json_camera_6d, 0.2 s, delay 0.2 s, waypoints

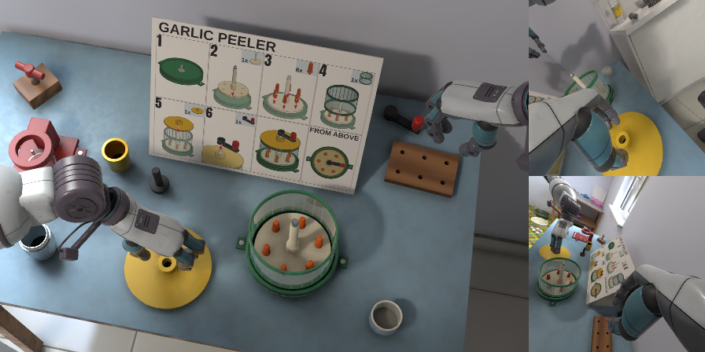R 305 -59 1226, -1 42 91, -77 -58 26, 25, tips 21 36 153, 30 81 155, 6 81 154. L -183 149 1396, 1 42 91, -99 -13 7, 53, tips 21 -21 153, 30 -95 154, 6 -95 155. Camera 1387, 0 -42 -91
{"right": {"position": [0.305, -0.059, 1.226], "rotation": [-0.636, 0.696, -0.333, -0.771, -0.579, 0.264], "gripper": 0.025, "thumb": [0.021, 0.036, 0.153], "index": [0.030, 0.081, 0.155], "middle": [0.006, 0.081, 0.154]}, "left": {"position": [-0.183, 0.149, 1.396], "rotation": [-0.152, 0.897, -0.416, -0.988, -0.134, 0.071], "gripper": 0.053, "thumb": [0.021, -0.021, 0.153], "index": [0.030, -0.095, 0.154], "middle": [0.006, -0.095, 0.155]}}

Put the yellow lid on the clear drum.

{"right": {"position": [0.305, -0.058, 1.227], "rotation": [-0.627, 0.702, -0.336, -0.779, -0.571, 0.260], "gripper": 0.025, "thumb": [0.022, 0.036, 0.153], "index": [0.030, 0.081, 0.154], "middle": [0.006, 0.082, 0.155]}, "left": {"position": [-0.183, 0.160, 1.416], "rotation": [-0.142, 0.897, -0.418, -0.990, -0.124, 0.070], "gripper": 0.039, "thumb": [0.021, -0.027, 0.153], "index": [0.030, -0.087, 0.154], "middle": [0.006, -0.086, 0.154]}}
